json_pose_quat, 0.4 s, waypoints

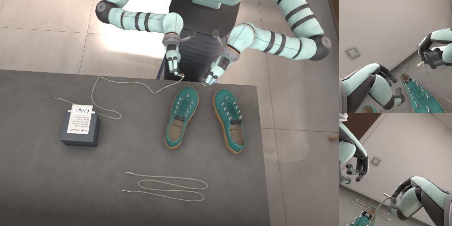R 534 -13 198, 67 39 -63, 70 -6 71, 0, tips 15 32 91, 17 43 92, 5 37 56. L 519 85 190, 26 -37 -89, -95 4 -30, 6, tips 15 -26 90, 15 -53 92, 5 -36 62. Base. Camera 1020 50 1014, -39 -5 -92, -28 96 6
{"right": {"position": [0.534, -0.013, 0.198], "rotation": [0.133, 0.605, 0.671, 0.407], "gripper": 0.000, "thumb": [0.015, 0.032, 0.091], "index": [0.017, 0.043, 0.092], "middle": [0.005, 0.037, 0.056]}, "left": {"position": [0.519, 0.085, 0.190], "rotation": [0.027, 0.653, -0.721, 0.229], "gripper": 0.006, "thumb": [0.015, -0.026, 0.090], "index": [0.015, -0.053, 0.092], "middle": [0.005, -0.036, 0.062]}, "base": [0.000, 0.000, 0.000]}

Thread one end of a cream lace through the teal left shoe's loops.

{"right": {"position": [0.538, 0.000, 0.207], "rotation": [0.171, 0.578, 0.658, 0.451], "thumb": [0.016, 0.037, 0.088], "index": [0.017, 0.038, 0.089], "middle": [0.005, 0.038, 0.053]}, "left": {"position": [0.532, 0.046, 0.222], "rotation": [0.072, 0.681, -0.718, 0.125], "middle": [0.005, -0.037, 0.062]}}
